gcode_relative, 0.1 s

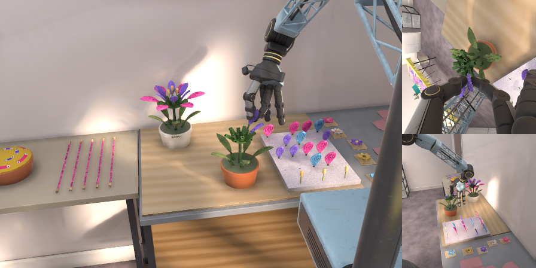R 710 213 243, -45 37 -81, 46 -68 -57, 3, tips 0 -15 176, 30 122 159, 0 11 178, -30 122 159. Camera -433 467 864, 86 -6 -51, -9 -100 -3

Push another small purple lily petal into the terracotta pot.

G91 G1 X-0.7 Y1.5 Z-2.7 A0.0 B0.0 C0.0 S0.0
